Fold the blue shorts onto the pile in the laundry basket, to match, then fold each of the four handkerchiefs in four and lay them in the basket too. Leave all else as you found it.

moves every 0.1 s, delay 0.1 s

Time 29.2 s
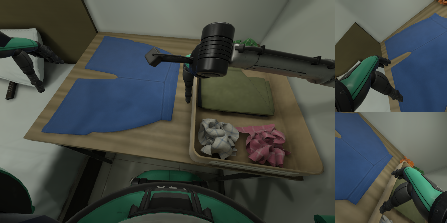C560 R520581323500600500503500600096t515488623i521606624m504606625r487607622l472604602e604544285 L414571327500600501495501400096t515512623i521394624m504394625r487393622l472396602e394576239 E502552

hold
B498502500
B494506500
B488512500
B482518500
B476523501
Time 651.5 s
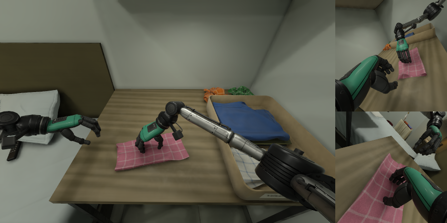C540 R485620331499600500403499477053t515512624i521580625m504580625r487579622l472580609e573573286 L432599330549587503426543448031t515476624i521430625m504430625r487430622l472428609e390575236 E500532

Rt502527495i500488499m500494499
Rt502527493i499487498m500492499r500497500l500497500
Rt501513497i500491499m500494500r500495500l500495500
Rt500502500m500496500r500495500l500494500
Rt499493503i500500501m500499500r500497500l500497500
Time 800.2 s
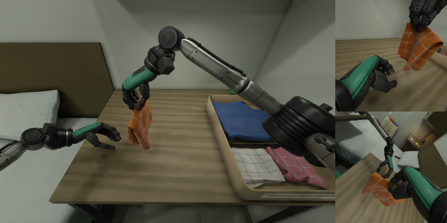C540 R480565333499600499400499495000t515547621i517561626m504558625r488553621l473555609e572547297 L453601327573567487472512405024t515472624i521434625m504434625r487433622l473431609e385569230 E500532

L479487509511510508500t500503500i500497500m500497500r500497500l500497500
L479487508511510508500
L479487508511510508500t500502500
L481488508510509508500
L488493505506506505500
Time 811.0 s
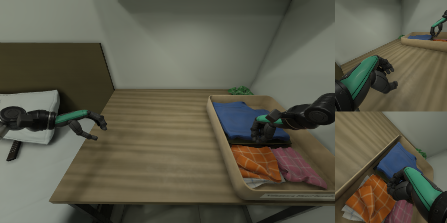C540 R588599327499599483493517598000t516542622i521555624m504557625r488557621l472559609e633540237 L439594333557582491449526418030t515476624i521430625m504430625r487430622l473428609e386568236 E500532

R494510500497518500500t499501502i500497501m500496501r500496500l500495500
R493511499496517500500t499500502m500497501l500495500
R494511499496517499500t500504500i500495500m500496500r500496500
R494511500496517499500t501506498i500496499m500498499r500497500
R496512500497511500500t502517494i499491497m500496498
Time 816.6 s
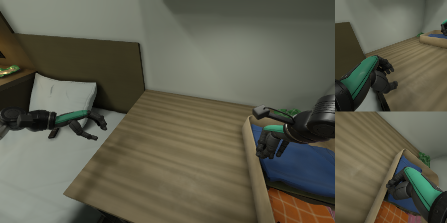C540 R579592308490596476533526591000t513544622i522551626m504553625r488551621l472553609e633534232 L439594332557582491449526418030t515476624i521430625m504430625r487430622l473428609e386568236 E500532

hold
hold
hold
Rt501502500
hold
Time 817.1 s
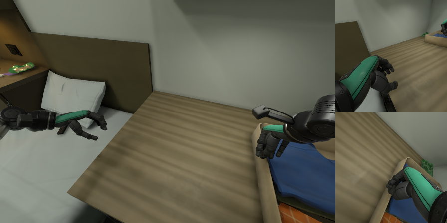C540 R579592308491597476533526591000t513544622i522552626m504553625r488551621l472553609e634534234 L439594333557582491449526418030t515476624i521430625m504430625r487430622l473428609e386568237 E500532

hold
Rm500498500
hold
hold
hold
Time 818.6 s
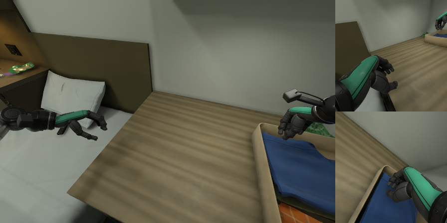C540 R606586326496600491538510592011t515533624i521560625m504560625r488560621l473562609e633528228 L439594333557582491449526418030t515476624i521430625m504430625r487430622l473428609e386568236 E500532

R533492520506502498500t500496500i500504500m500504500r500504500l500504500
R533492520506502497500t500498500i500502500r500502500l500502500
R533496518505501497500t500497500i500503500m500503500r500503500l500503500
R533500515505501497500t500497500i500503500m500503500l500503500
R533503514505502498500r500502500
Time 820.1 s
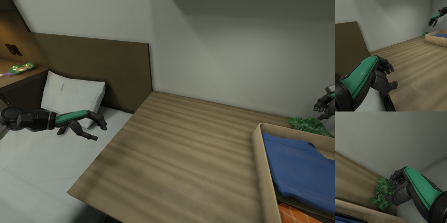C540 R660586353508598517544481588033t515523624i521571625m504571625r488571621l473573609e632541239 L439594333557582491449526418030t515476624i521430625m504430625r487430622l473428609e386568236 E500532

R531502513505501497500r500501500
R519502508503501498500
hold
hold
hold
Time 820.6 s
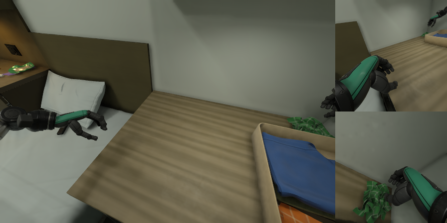C540 R671588358512597522545475586036t514522624i521572625m504573625r488573621l473575609e630547245 L439594333557582491449526418030t515476624i521430625m504430625r487430622l473428609e386568236 E500532

hold
hold
R501509503499500501500t501499500i500501500m500501500r500501500l500501500
R502518505498500501500t501498500i500502500m500502500r500502500l500502500
R502523507498500501500
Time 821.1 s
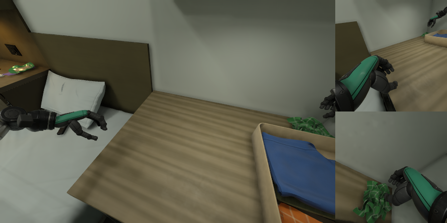C540 R672590359511597521545476586037t515521624i521573625m504573625r488573621l473575609e629548246 L439594333557582491449526418030t515476624i521430625m504430625r487430622l473428609e386568236 E500532

R503523506498500501500t500497500i500502500m500502500r500502500l500502500
R503523506497500502500t500498500
R502522505497500502500
R501521504
R501518502
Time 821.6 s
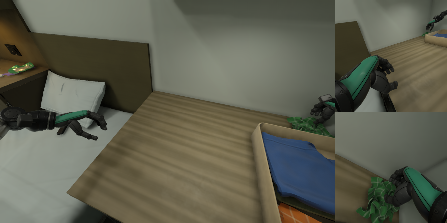C540 R673602362508598517545481587042t515519624i521575625m504575625r488576621l473577609e625554254 L439594333557582491449526418030t515476624i521430625m504430625r487430622l473428609e386568236 E500532

R501518501e497503505
R501518501
R501517501
R500517501
R501517501
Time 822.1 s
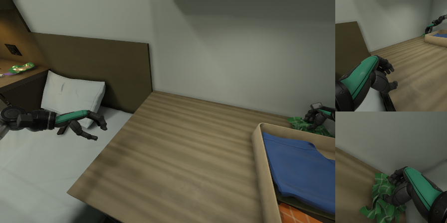C540 R673612363508598517545481587042t515519624i521575625m504575625r488576621l473578609e622556258 L439594333557582491449526418030t515476624i521430625m504430625r487430622l473428609e386568236 E500532

R501517501
R501510501
hold
R500499500
Rt500503500i500497500m500497500r500497500l500498500
Rt500506500m500499500r500494500l500494500
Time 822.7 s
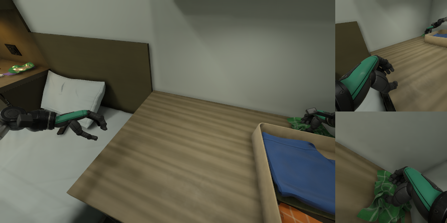C540 R673617363508598517545481587042t515519624i521575625m504575625r488576621l473578609e620559260 L439594333557582491449526418030t515476624i521430625m504430625r487430622l473428609e386568236 E500532

Rt501516497i499492498m500496499
Rt502525493i499487497m500493498r500495500l500495500
Rt502523493i499487497m500492498r500497500l500496500
Ri500491498m500494499r500496500l499496500
Ri500494499m500495500r500495500l499495500
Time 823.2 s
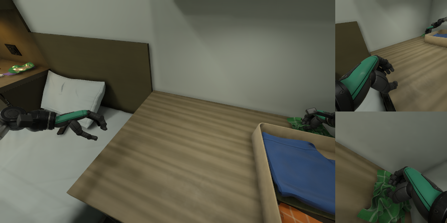C540 R673617363508598517545481587008t517542619i520562623m504568623r488569621l473571609e620559260 L439594333557582491449526418030t515476624i521430625m504430625r487430622l473428609e386568236 E500532

Rt500502501m500496500r500495500l500495500
Rt500503500i500494499m500496500r500496500
Rt500507498i500492498m500495499r500496500l500496500
Rt501510496i500490497m500495499r500496500l500496500
Rt501512495i500488497m500495499
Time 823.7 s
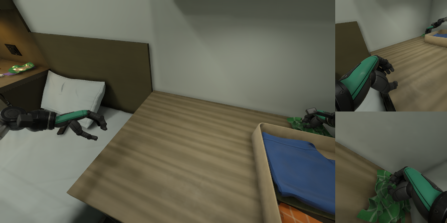C540 R673617363508598517545481587000t517546619i521560623m504562623r488562621l473564609e620559260 L439594333557582491449526418030t515476624i521430625m504430625r487430622l473428609e386568236 E500532

Rt501516492i499486495m500494498r500497500l500497500
Rt502519491i499484494m500493498
Rt502520489i499483493m500492497r500497500l500498500
Rt502521489i499482493l500498500
Ri499481493m501491497r500498500l500498500
Rm501491497l500498500
Rt503522488i500480492m501490496r500498500l500498500
Ri500480492
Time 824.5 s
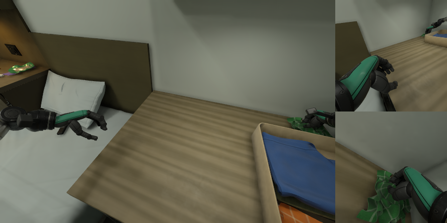C540 R673617363508598517545481587000t517546620i520560625m504559625r488556622l473558609e620559260 L439594333557582491449526418030t515476624i521430625m504430625r487430622l473428609e386568236 E500532

Ri500479492r500498500
Rt503523488l500499500
Rm500490496
Rt501522488m500492497r500499500l500498500
Rt502521488i494479491m500494498r500498500l500498500
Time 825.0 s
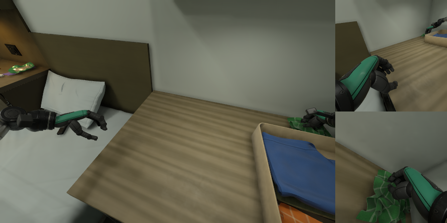C540 R673617363508598517545481587000t518550619i525559626m504554622r488554622l473556609e620559260 L439594333557582491449526418030t515476624i521430625m504430625r487430622l473428609e386568236 E500532

Ri494478491
Rl500499500
Ri502475490r500499500
Rm501495498l500499500
Rt503521488
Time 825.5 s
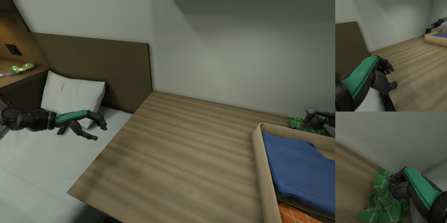C540 R673617363508598517545481587000t518551619i519562627m503552622r488552622l473554609e620559260 L439594333557582491449526418030t515476624i521430625m504430625r487430622l473428609e386568236 E500532

Ri499474489r500499500
Rt501521488m501496499
hold
Ri501473489
Rl500499500
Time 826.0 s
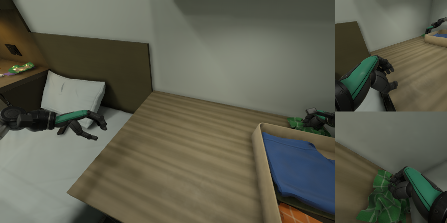C540 R673617363508598517545481587000t517551619i518562627m504550622r488551622l473553609e620559260 L439594333557582491449526418030t515476624i521430625m504430625r487430622l473428609e386568236 E500532

R499494499 L500499500
R499481499501500499500t500522487r500499500 L500497500499499499500
R498469498m500497498 L500496500499498498500
R498464498501500499500 L499496499499498497500
R497464498502500499500 L499496499499498497500
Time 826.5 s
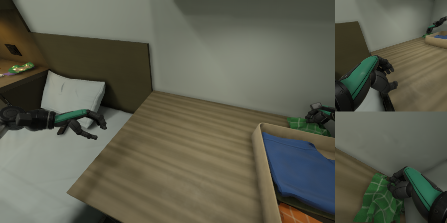C540 R673608363510598518545480587000t520551619i523563627m504549622r488550622l473552609e623557257 L439593333558581491451526417030t515476624i521430625m504430625r487430622l473428609e386568236 E500532

R497465499i497472489 L500496500498498497500
R497465498501500500500 L500495500498498497500
R498464498501500500500 L499495500499498498500
R495465499502499499500t501522487l500499500 L500495500499497498500i500499500m500499500r500499500l500499500
R489466501503498499500 L502495501498497497500
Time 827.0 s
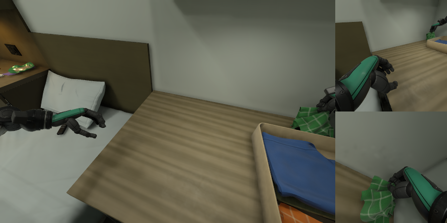C540 R672590362511597521545477586000t519551620i521563627m504548621r488550622l473552609e627550251 L439590333563577491456526414030t515476624i521430625m504430625r487430622l473428609e385568235 E500532

R483468502502497499500m500497499 L504494502498497496500t500501500
R481468503502496499500i498471488r500499500 L504493503498497496500
R481468504503496499500 L504493503498497496500
R481468503503496500500t501523486 L504494503498497496500
R481469503502496500500 L504494502498496495500i500499500m500499500r500499500l500499500
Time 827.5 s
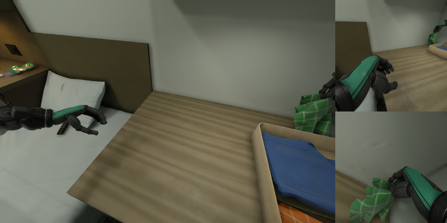C540 R663573364512596526539471587000t520551620i524562627m504547621r488549622l473551609e629546247 L441587334568573492462526411032t515477624i521430625m504429625r487429622l473427609e385568235 E500532

R481468503502496499500 L504494502498496495500
R481468503503496499500e501493499 L504494503498497496500t500501500
R481468503503496499500e501492500 L504493503498497496500
R478471503502496499500 L504494503498496496500
R471478502502494500500 L504496502498496496500
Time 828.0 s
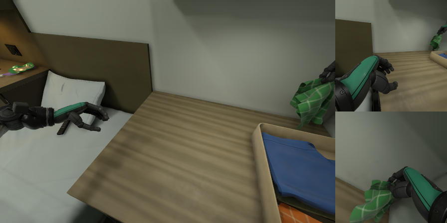C540 R653556365512594532532466588000t520552620i524562627m504547621r488549622l473551609e630542247 L444584336574566494470525408034t514477624i521429625m504429625r487428622l473426609e386569235 E500532

R464483502502493501500l500499500 L503496502498496496500
R462485501502493501500 L502496502498496496500
R462484502502493500500 L503496502498497495500
R462485502502493500500 L503496501498497495500
R462485502502493501500 L503497501497496496500
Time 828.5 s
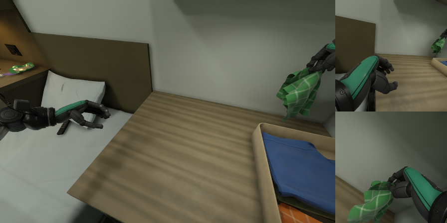C540 R634547366508593536522463590000t520552620i524562627m504547621r488549622l473550609e630541247 L445581337580560497478524405034t514478624i521429625m504429625r487428622l473426609e386569234 E500532

R462485502502493501500 L503497502497496496500
R462485502502492501500 L503496502498497496500
R462485502502492500500 L503496502498497495500
R461485502502493500500 L503496502498496495500
R462485502502493501500 L503497501498496496500
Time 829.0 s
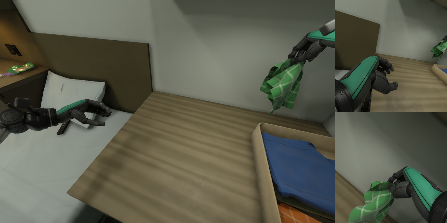C540 R613539367502591540510460591000t520552620i524562627m504547621r488549622l473550609e629543251 L447579338585553499486521403034t514478624i521429625m504429625r487428622l473426609e386570233 E500532

R462485502502493501500e495500512 L502497501498496496500
R462484502502493501500 L503496501498496496500
R462486500502493501500 L503496502498496495500
R461489497502492501500 L503496502498497496500
R461491494502491501500 L503495502498497496500
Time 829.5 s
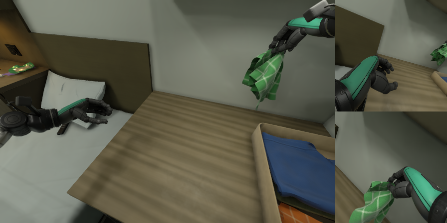C540 R593531368496590543499456590000t519552620i524562627m504547621r488549622l473550609e626543258 L449577339589546504495518402034t514478624i521429625m504429625r487428622l473426609e386570232 E500532

R461492493501490501500 L503494501498497496500
R460492492501490501500 L503495501498496496500
R460492493501491501500 L503495501497496496500e497495499
R460492493501491501500 L503495502497496495500e497495499
R461492493501491501500 L503495502498497495500e498496499
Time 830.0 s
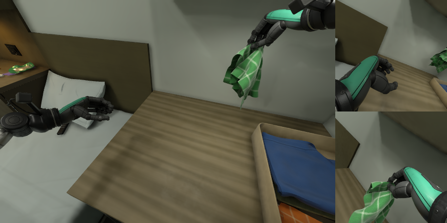C540 R571527364487589544484454587000t519552620i524562627m504547621r488549622l473550609e622545263 L451574340591540507502513401034t514478624i521429625m504429625r487428622l473426609e385569231 E500532

R461492493501491502500 L503495501498497496500e499497499
R461492493501491502500 L503495501498496496500e498497499
R461493493501491501500 L503495501498496496500
R460492493501491501500e487499516 L503495502498497496500
R460491492501491501500e487496515 L503495502498497496500
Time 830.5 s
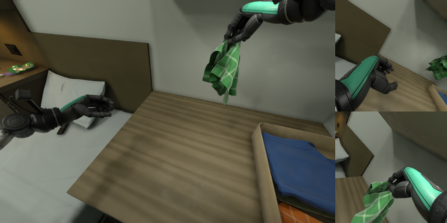C540 R550523360478588543471452583000t519552620i524562627m504547621r488549622l473550609e617545271 L452571341594533512509509401034t514478624i521429625m504429625r487428622l473426609e384567231 E500532

R461493489501491501500 L503495501498497496500
R462496487500492501500 L503495501498496496500
R462495487500492501500 L503495501498497496500
R461495487500492501500 L503496501498497496500
R461496487500492501500 L502496502498497496500
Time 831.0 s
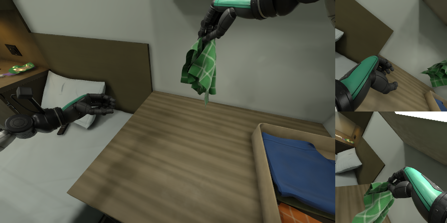C540 R529520354471587540459451577000t519552620i524562627m504547621r488549622l473550609e609545279 L454569342595526516515505401034t514478624i521429625m504429625r487428622l473426609e383565231 E500532

R461495487500492501500 L502495501498497496500
R461495487501492501500 L503495501498497496500
R467496489501493501500 L503496501498497497500
R482498494
R495499498500499501500
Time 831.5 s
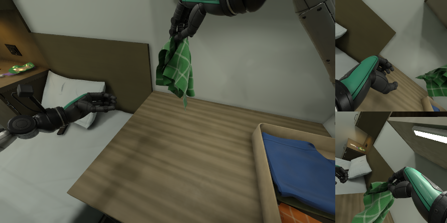C540 R510518347465586536450450571000t519552620i524562627m504547622r488549622l473550609e600544286 L455567343596521520521500402034t514478624i521429625m504429625r487428622l473426609e382562231 E500532

hold
hold
R501499500
hold
hold
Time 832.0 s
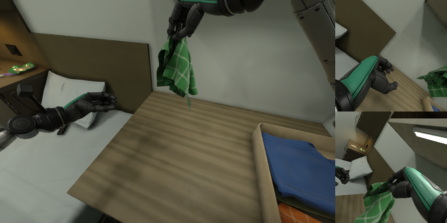C540 R510518347464586536450450571000t519552620i524562627m504547622r488549622l473550609e599544287 L455567343596521520521500402034t514478624i521429625m504429625r487428622l473426609e382561231 E500532

hold
hold
hold
hold
hold
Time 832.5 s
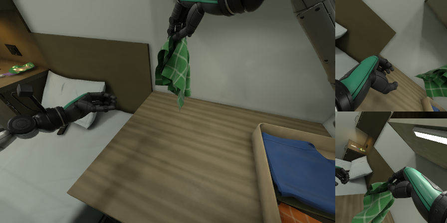C540 R510518347464586536450450571000t519552620i524562627m504547622r488549622l473550609e599544287 L455567343596521520521500402034t514478624i521429625m504429625r487428622l473426609e382561231 E500532

hold
hold
hold
hold
hold
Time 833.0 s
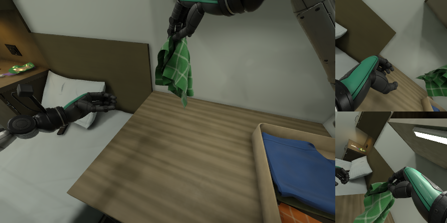C540 R510518347464586536450450571000t519552620i524562627m504547622r488549622l473550609e599544287 L455567343596521520521500402034t514478624i521429625m504429625r487428622l473426609e382561231 E500532

hold
hold
hold
hold
hold
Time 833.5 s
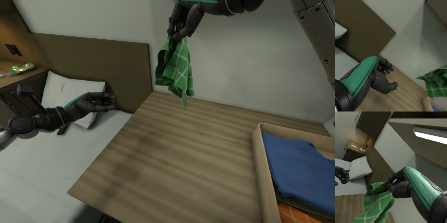C540 R510518347464586536450450571000t519552620i524562627m504547622r488549622l473550609e599544287 L455567343596521520521500402034t514478624i521429625m504429625r487428622l473426609e382561231 E500532

hold
hold
hold
hold
hold
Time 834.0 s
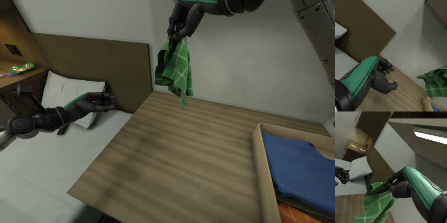C540 R510518347464586536450450571000t519552620i524562627m504547622r488549622l473550609e599544287 L455567343596521520521500402034t514478624i521429625m504429625r487428622l473426609e382561231 E500532

hold
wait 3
B497502494
B490506480
B481512463
B474518449
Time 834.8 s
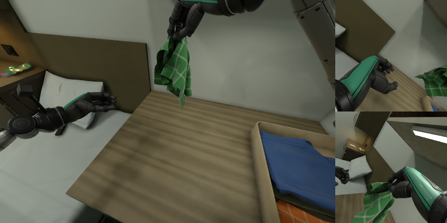C540 R510518347464586535450450571000t519552620i524562627m504547622r488549622l473550609e599544286 L455567343596521520521500402034t514478624i521429625m504429625r487428622l473426609e382561230 E500532

B469522439
B467523434
L499500500 B468523434
B471521440
B476516451
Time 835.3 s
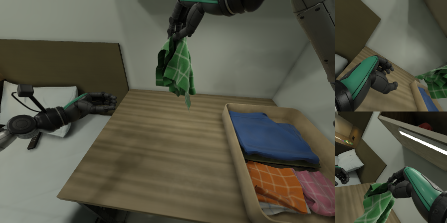C540 R510517347464586536450450571000t519552620i524562627m504547622r488549622l473550609e599544287 L455567343596521520521500402034t514478624i521429625m504429625r487428622l473426609e382561232 E500532

B483511466
B492505483
hold
hold
hold
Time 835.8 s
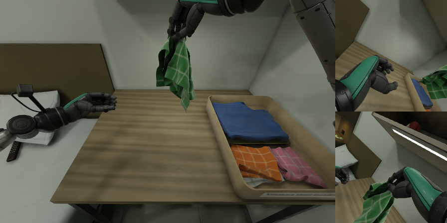C540 R510517347464586536450450571000t519552620i524562627m504547622r488549622l473550609e600544287 L455567343596521520521500402034t514478624i521429625m504429625r487428622l473426609e382561232 E500532

hold
hold
hold
hold
hold
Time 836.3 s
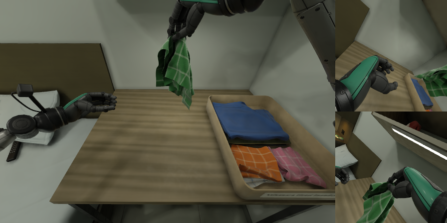C540 R510517347464586536450450571000t519552620i524562627m504547622r488549622l473550609e600544287 L455567343596521520521500402034t514478624i521429625m504429625r487428622l473426609e382561231 E500532

hold
hold
hold
hold
hold
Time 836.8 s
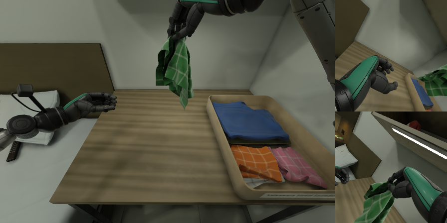C540 R510518347464586536450450571000t519552620i524562627m504547622r488549622l473550609e599544287 L455567343596521520521500402034t514478624i521429625m504429625r487428622l473426609e382561231 E500532

hold
hold
hold
hold
hold
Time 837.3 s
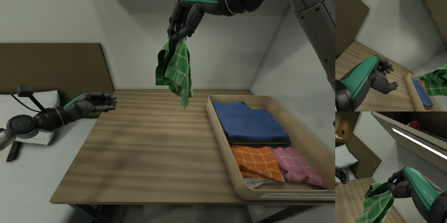C540 R510518347464586536450450571000t519552620i524562627m504547622r488549622l473550609e599544287 L455567343596521520521500402034t514478624i521429625m504429625r487428622l473426609e382561231 E500532

hold
hold
hold
hold
hold
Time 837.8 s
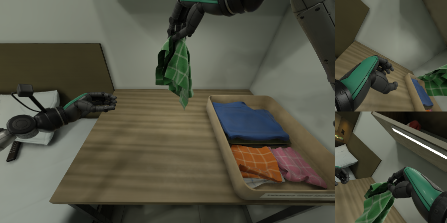C540 R510518347464586536450450571000t519552620i524562627m504547622r488549622l473550609e599544287 L455567343596521520521500402034t514478624i521429625m504429625r487428622l473426609e382561231 E500532

hold
hold
hold
hold
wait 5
L510490503500502498500
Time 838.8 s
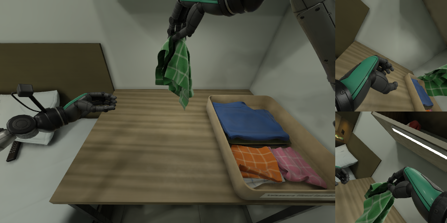C540 R510518347464586536450450571000t519552620i524562627m504547622r488549622l473550609e599544287 L455567343596521520521500402034t514478624i521429625m504429625r487428622l473426609e382561231 E500532

L521480506500504497500t501499500r500501500l500501500
L526476508501505496500i500501500m500501500
L525476508501505496500
L525476508500505496500t500496500
L525477507500505496500t500499500m500501500
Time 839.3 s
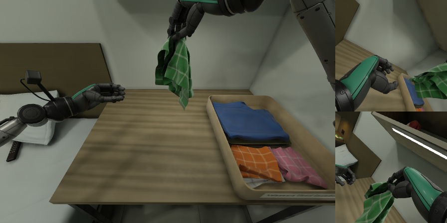C540 R510518347464586536450450571000t519552620i524562627m504547622r488549622l473550609e599544287 L465558346598516514514500401032t515477624i521429625m504429625r487429622l473427609e384563240 E500532

L526483505501505496500
L528489504500504497500
L529492504500503497500t500501500
L527492503501503497500
L516495502
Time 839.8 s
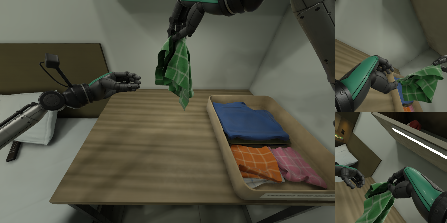C540 R510518347464586536450450571000t519552620i524562627m504547622r488549622l473550609e599544287 L479549349599509505506500400031t515476624i521430625m504430625r487429622l473427609e390567251 E500532

L505498500500500499500
hold
hold
hold
hold
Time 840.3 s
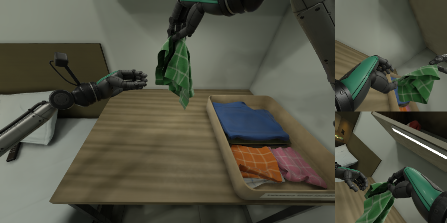C540 R510518347464586536450450571000t519552620i524562627m504547622r488549622l473550609e600544287 L483548349600507504504500400031t515476624i521430625m504430625r487429622l473427609e392568254 E500532

hold
hold
hold
hold
hold
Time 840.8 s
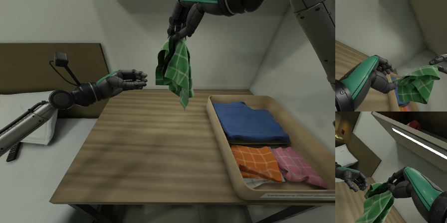C540 R510518347464586536450450571000t519552620i524562627m504547622r488549622l473550609e599544287 L483548349600507504504500400031t515476624i521430625m504430625r487429622l473427609e392568254 E500532

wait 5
L501500500r500501500
L507500500i500501500l500501500
L513500500
L516500499
L516499499i500499500
